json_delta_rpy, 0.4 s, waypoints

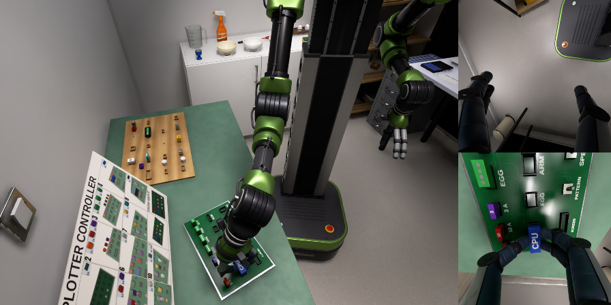R 673 -310 887, -5 10 -99, -64 76 11, 11, tips 0 -14 144, 12 15 145, -12 14 146. L 163 221 893, 37 0 -93, -93 0 -37, 126, tips 0 75 145, 12 -74 147, -12 -74 147. Base. Camera 970 -267 1594, -71 -12 -69, -13 99 -4

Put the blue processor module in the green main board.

{"right": {"position": {"x": -1.1, "y": 0.3, "z": -13.2}, "grip": 0.00, "thumb": {"thumb_x": 0.0, "thumb_y": 28.3, "thumb_z": -15.2}, "index": {"index_x": 0.0, "index_y": -27.5, "index_z": -14.5}, "middle": {"middle_x": 0.0, "middle_y": -29.7, "middle_z": -16.7}}, "left": {"position": {"x": -0.7, "y": 0.1, "z": 0.1}, "rotation": {"roll": 0.1, "pitch": 0.0, "yaw": 0.0}}}
